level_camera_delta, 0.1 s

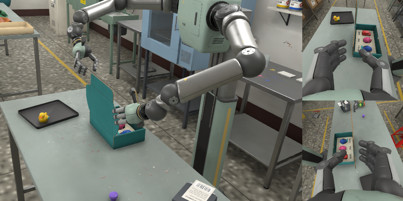R -260 515 1407, 43 58 -69, -85 0 -53, 32, tips 0 -25 145, 23 24 147, 0 24 147, -23 24 147. L -70 594 1107, -53 50 69, 81 5 59, 32, tips 0 25 145, 23 -24 147, 0 -24 147, -23 -24 147. Base. Camera 805, 3 42 90, 100 -8 0

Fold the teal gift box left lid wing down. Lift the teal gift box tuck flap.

R501501495500500500497t500503500i500497500m500497500r500497500 L499502503500500500497t500497500i500503500m500503500r500503500 B500500500
